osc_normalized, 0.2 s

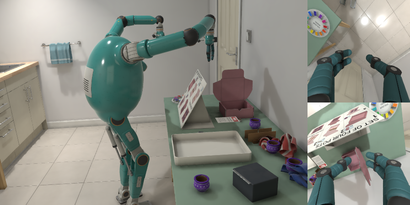R 510 -308 353, 1 0 -100, 74 67 1, 34, tips 0 -26 145, 12 25 146, -12 25 146. L 500 328 359, 0 0 -100, -24 97 0, 34, tips 0 26 145, 12 -25 147, -12 -25 147. Base. Camera -625 -1777 660, 42 86 -30, 89 -46 -7

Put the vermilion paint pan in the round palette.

[-0.044, -0.049, 0.042, 0.001, 0.004, -0.021, 0.46, 0.000, 0.000, 0.000, 0.000, 0.000, 0.000, 0.000, 0.000, 0.000, 0.000, 0.000, 0.000, 0.000, 0.000, 0.000, 0.45, 0.000, 0.000, 0.000, 0.000, 0.000, 0.000, 0.000, 0.000, 0.000, 0.000, 0.000, 0.000]
